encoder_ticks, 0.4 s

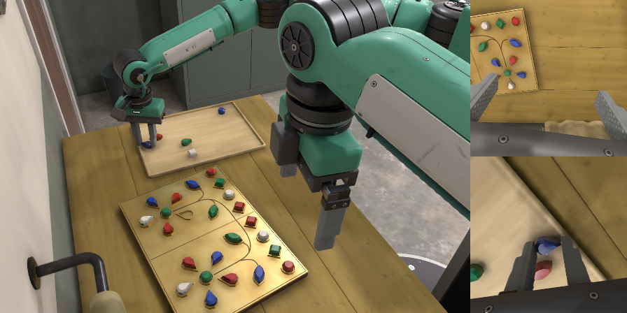R joints 93 41 -110 60 -79 75 -53, 736 -414 826, 0 0 -100, 94 -34 0, 28. L joints 113 34 -89 101 -68 100 -111, 537 127 1115, 0 0 -100, 0 100 0, 110. Torso joints 558. Camera 692 427 1465, -17 -74 -65, -97 22 0
3104,2518,797,2734,1148,2904,1448,28,3337,2440,1038,3199,1271,3187,785,110,558

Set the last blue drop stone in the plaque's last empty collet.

3160,2520,780,2788,1162,2931,1492,27,3338,2440,1038,3199,1272,3188,785,110,557
